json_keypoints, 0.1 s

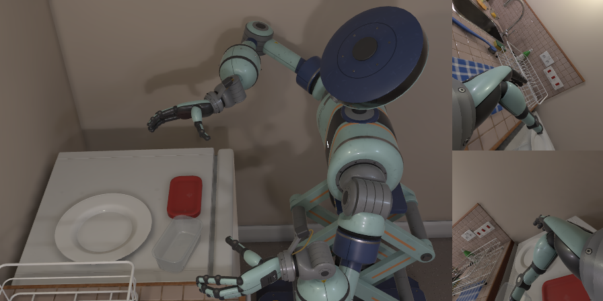R 531 -4 238, 30 89 -35, 95 -30 7, 96, tips 15 -36 106, 21 130 107, 4 130 108, -13 131 104. L 411 436 236, 86 -51 -5, -51 -86 11, 96, tips 15 12 123, 21 -106 124, 4 -106 125, -13 -107 122. Camera 328 1273 1227, 4 -77 -63, -100 -1 -5
{"right": {"points": [494.7, -110.2, 279.6, 475.8, 13.5, 233.9, 586.2, -20.9, 242.2], "thumb": [15.3, -36.4, 106.0], "index": [21.1, 129.5, 106.8], "middle": [3.8, 130.2, 107.9], "ring": [-12.7, 131.0, 104.3]}, "left": {"points": [308.4, 497.7, 241.7, 382.0, 386.5, 242.1, 440.6, 485.8, 229.6], "thumb": [15.0, 12.0, 123.1], "index": [21.1, -105.6, 124.2], "middle": [3.9, -106.2, 125.3], "ring": [-12.6, -106.9, 121.5]}}

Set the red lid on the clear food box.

{"right": {"points": [507.2, -112.1, 251.3, 477.2, 2.1, 189.5, 590.3, -21.1, 200.6], "thumb": [15.2, -36.6, 105.8], "index": [21.0, 130.2, 107.3], "middle": [3.9, 129.7, 108.6], "ring": [-12.6, 130.6, 104.7]}, "left": {"points": [308.3, 497.9, 241.5, 381.9, 386.8, 242.0, 440.5, 486.1, 229.6]}}
